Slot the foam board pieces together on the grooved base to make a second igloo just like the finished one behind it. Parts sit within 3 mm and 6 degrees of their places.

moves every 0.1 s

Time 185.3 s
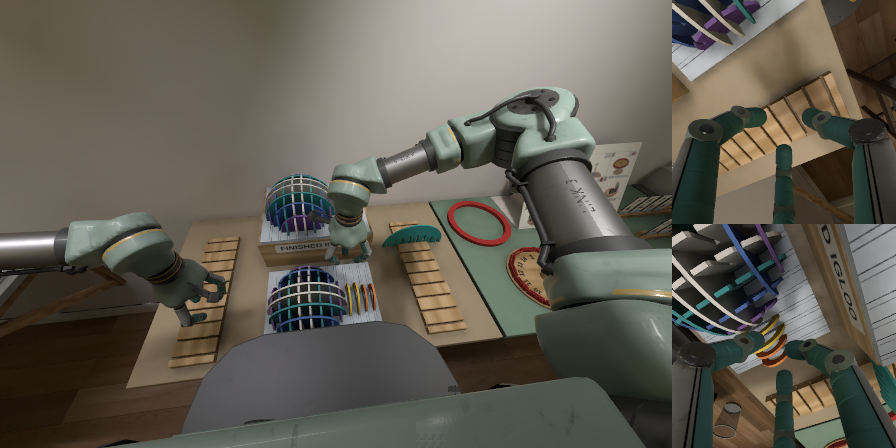C550 R512633335500600500580500560031t500470646i508505646m474515646e573544328 L426632301501600500511500401040t500528647i524486647m476486647e366551270

R570506543
R571507543
R571507542
R571507542500500500500
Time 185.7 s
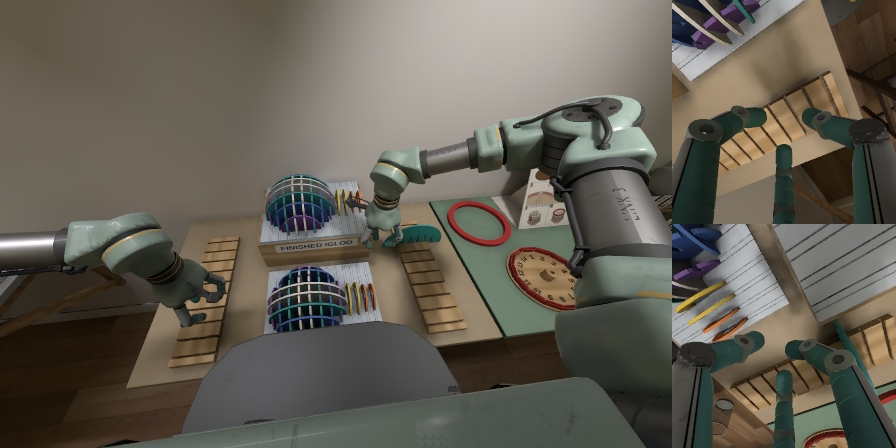C550 R535635350500600500580500560031t500470646i508505646m474515646e591544323 L426632301501600500511500401040t500528647i524486647m476486647e366551270

R571508542
R570508543500501500500
R569509542
R566509540
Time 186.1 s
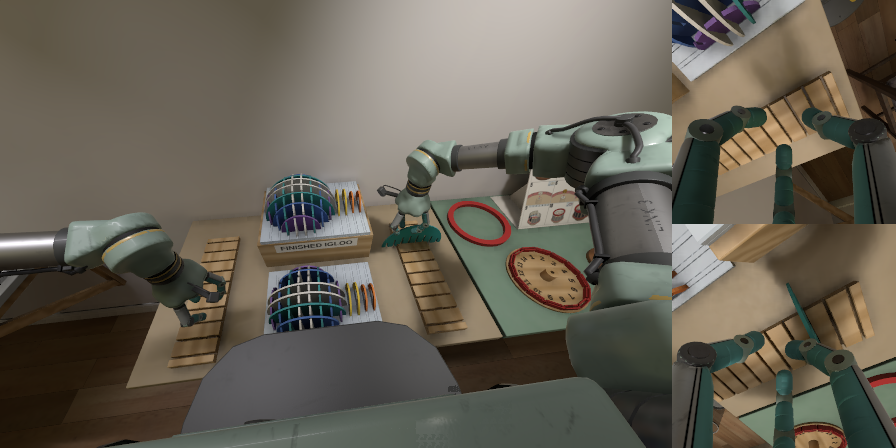C550 R558639364500600499581501559031t500470646i508505646m474515646e601548318 L426632301501600500511500401040t500528647i524486647m476486647e366551270

R555509533
R542509524
R525505514
hold
